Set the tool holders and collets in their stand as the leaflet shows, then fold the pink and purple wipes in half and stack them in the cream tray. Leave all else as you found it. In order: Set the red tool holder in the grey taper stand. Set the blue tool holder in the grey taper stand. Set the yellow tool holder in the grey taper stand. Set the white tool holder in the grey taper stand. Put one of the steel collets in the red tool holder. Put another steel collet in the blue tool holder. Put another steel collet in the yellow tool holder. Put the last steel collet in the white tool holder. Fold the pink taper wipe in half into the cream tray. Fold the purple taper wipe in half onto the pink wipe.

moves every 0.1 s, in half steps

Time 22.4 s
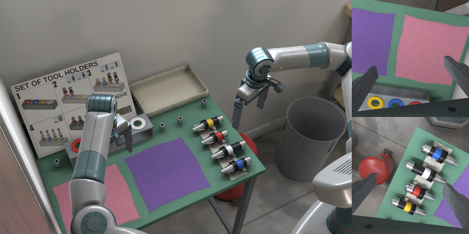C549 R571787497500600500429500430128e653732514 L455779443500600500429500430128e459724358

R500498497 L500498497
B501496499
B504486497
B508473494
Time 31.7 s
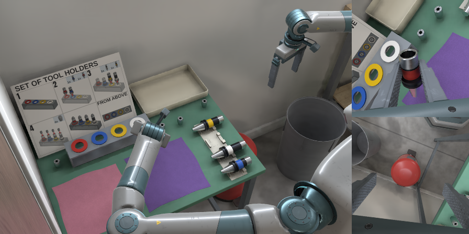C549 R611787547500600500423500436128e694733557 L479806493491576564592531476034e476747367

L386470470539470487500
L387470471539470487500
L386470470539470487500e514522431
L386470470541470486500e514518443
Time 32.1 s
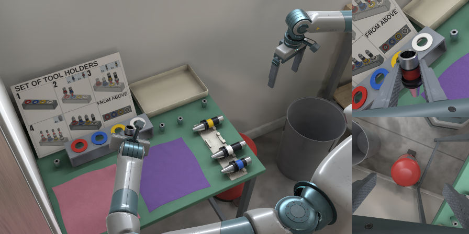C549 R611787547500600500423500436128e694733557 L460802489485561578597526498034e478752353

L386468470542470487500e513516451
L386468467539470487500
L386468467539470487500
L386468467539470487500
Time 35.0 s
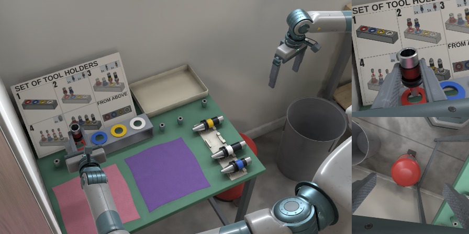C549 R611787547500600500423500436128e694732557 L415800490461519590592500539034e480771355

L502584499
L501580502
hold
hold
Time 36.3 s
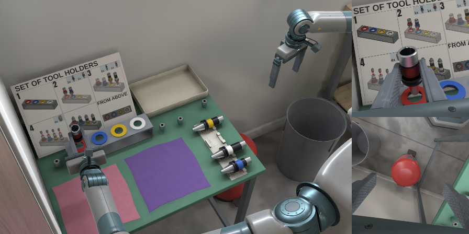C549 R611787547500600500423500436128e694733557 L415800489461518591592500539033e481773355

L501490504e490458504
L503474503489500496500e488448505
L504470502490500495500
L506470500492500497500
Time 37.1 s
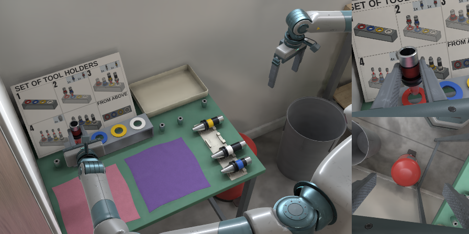C549 R611787547500600500423500436128e694732557 L415797490463532587592500539033e478758357

hold
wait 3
L504494499
hold
L503494497
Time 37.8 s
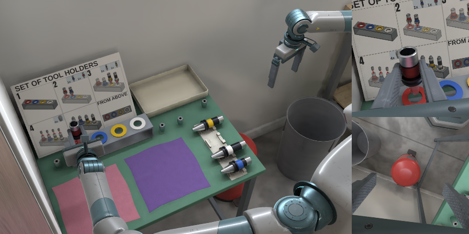C549 R611787547500600500423500436128e694732557 L415797490463533587592500539033e478757357

hold
hold
hold
L506514495
L508534491
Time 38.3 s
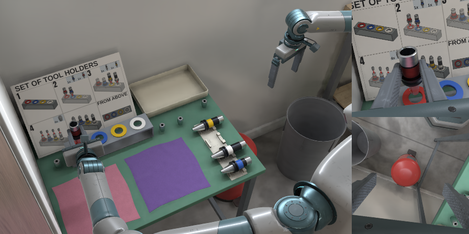C549 R611787547500600500423500436128e694732557 L415798490463533587592500539033e478757357

L508558491
L506568495
L504564499
L503550497
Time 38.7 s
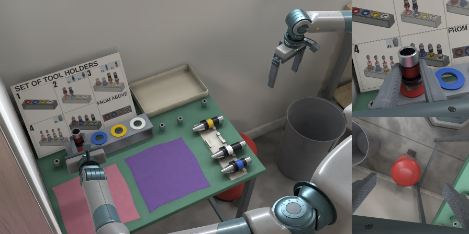C549 R611787547500600500423500436128e694732557 L415808489463533587592500539033e479764357

L503528497
hold
L504502499
hold
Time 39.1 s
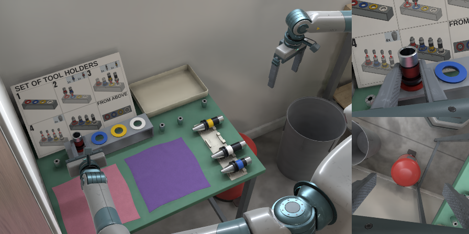C549 R611787547500600500423500436128e694732557 L415812489463532587592500539033e479767358

hold
L504496499
hold
hold
L504496499501500502500
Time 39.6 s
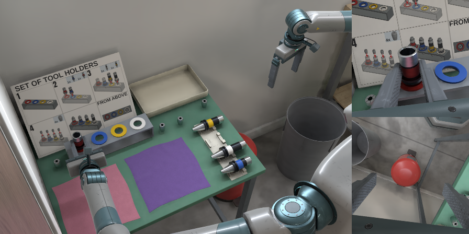C549 R611787547500600500423500436128e694733557 L415812489463533587592500539033e479766358

L503498500501500502517
hold
hold
hold
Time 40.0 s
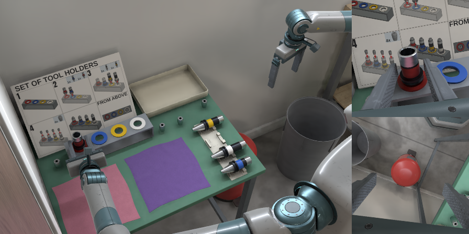C549 R611787547500600500423500436128e694732557 L415812489463532587592500539050e479767358

L506498498
L513484481
L523468459499500498504
L531436444500500500500
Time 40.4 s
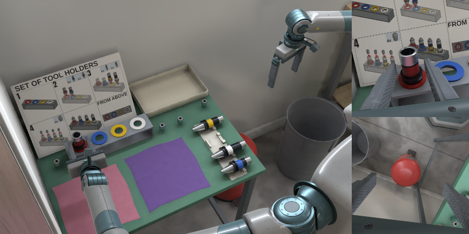C549 R611787547500600500423500436128e694733557 L417809486463532587592500540054e480767354

L537410439498500501503
L561416454491508505500
L588438473480518507500
L614472490470526511500e503448473
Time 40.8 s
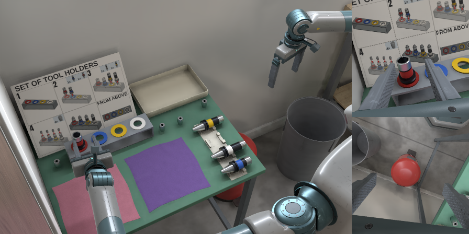C549 R611787547500600500423500436128e694733557 L427797478466537586594505535056e482761343

L629494498465528512500e501456486
L635506502464530513500e499470498
L636512500461532513500
L636514500461532513500
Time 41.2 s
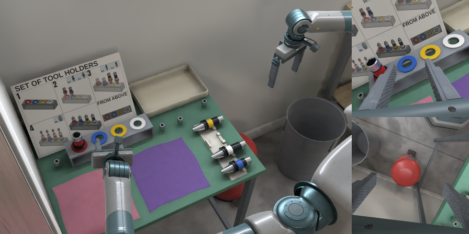C549 R611787547500600500423500436128e694732557 L448798478476552582597518517056e482755340

L636514500461532513500
L636514500461532513500
L633514500461532513500
L632514499461530513500
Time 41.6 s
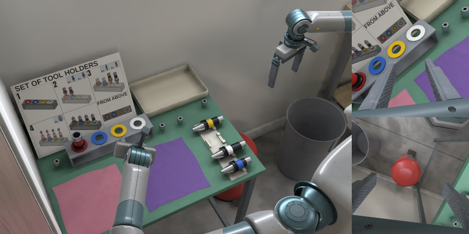C549 R611787547500600500423500436128e694732557 L469801478485568572596527495056e481752344

L632514499461530513500e480478565
L631512497461530513500e479476577
L631512497461532513500e482472585
Re497498500 L631512497461532513500e482470598
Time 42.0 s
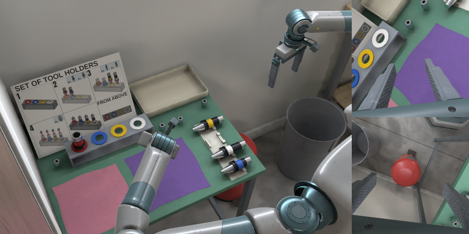C549 R611787547500600500423500436128e694732557 L491803478490581558591531472056e478749354

L629512496461530513500
L628512494461530513500
L628510494461530513500
L627510493461530513500
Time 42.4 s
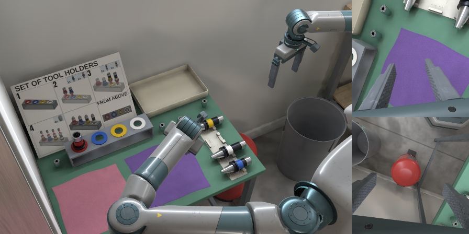C549 R611787547500600500423500436128e694732557 L512805478492591540582529450056e476744373

L627508493462530515500e513460654
L627508493462530515500e521456657
L625508494464530513500e536460665
L624508492461530513500e547464669
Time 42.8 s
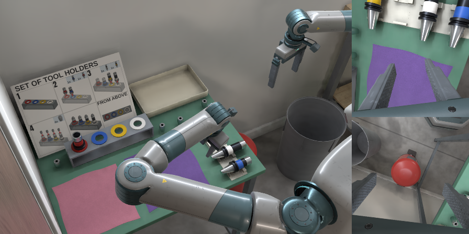C549 R611787547500600500423500436128e694732557 L533807477490597522569523432056e479737399

L622506494461530513500e563464671
L622506494461530513500
L622508494462528512500
L621516492464528513500
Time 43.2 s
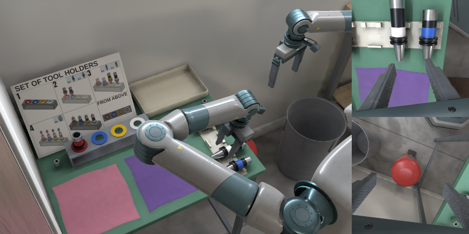C549 R611787548500600500423500436128e694732557 L553809476484599502555511417056e490731427

L615530492465528512500
L588548492473522508500
L556560494483514505500
L526552496
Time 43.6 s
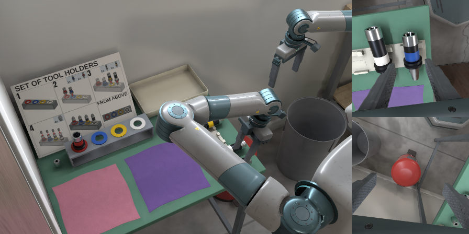C549 R611787548500600500423500436128e694732557 L567816476478597489545500411056e505734448

hold
hold
L503502497500500500500
hold
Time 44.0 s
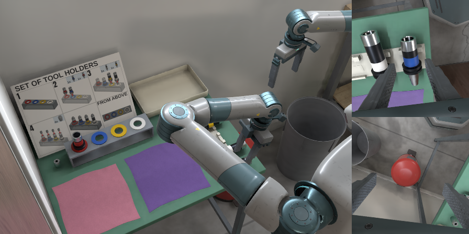C549 R611787547500600500423500436128e694732557 L567819476478597489545500410056e506737450

hold
L499522496
L498544494
L496560493e501538504
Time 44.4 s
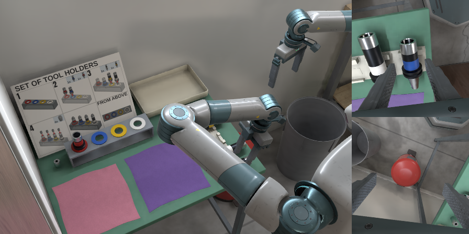C549 R611787547500600500423500436128e694732557 L567823475478597489545500411056e506740450

L498560494
L499542496503502500500
L499522496
hold
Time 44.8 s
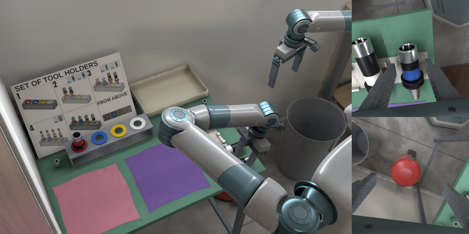C549 R611787548500600500423500436128e694732557 L567830475478597490544500410056e506744451

L499502496500500500500
hold
L500498497500500500460
L500498497500500500460
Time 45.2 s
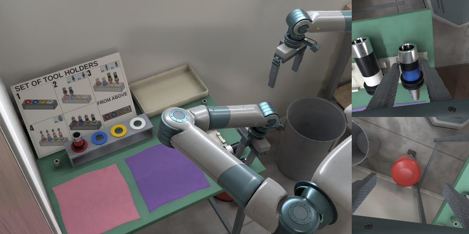C549 R611787548500600500423500436128e694732557 L567831475478597490544500410033e506744450

L500498497500500500460
L500498497500500500490
L500498497500500500490
L500498497500500500490
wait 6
L496500495
hold
L495500494
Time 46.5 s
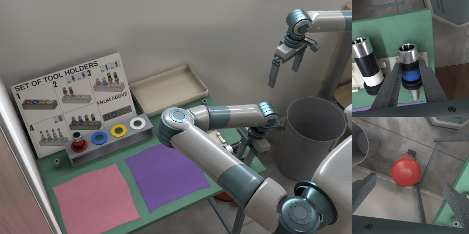C549 R611787548500600500423500436128e694732557 L567831475478597489544500410033e506744450

L496500495
hold
hold
L496468498502500499500
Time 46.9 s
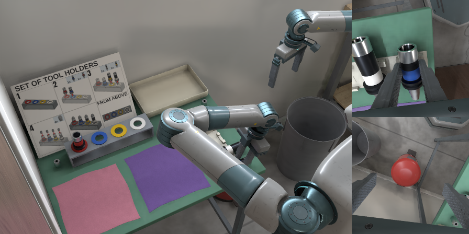C549 R611787548500600500423500436128e694732557 L567831475478597489544500410033e506744450

L487440498504498499500
L459422499515492492500
L426424501523486487500
L398442502531480481500
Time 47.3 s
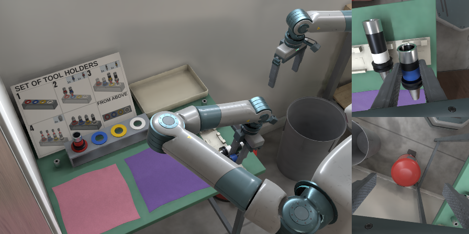C549 R611787548500600500423500436128e694732557 L559820475484599497549505413033e498739441

L381458504534478478500
L378470503537476478500
L376472505538476477500e423524304
L376472505540476478500e440528305
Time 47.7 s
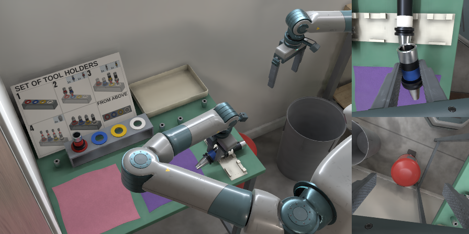C549 R611787547500600500423500436128e694732557 L539815476497599517561515422033e482741410

L374472505540476478500e458530310
L374472505538476477500e474530318
L371472504538476477500
L371470504538476477500
